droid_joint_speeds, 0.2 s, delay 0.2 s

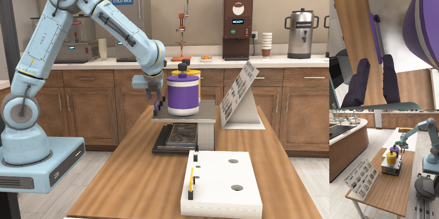R joints -34 23 -31 112 33 67 44, 496 172 217, 0 50 -87, 100 0 0, 22. Torso joints 477. Base. Camera 693 -954 477, -14 95 -26, 99 14 -3

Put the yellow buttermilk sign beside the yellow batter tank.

[0.53, 0.24, 0.02, -0.22, -0.15, 0.30, -0.48, 0.69, 0.000, 0.000, 0.000, 0.00]
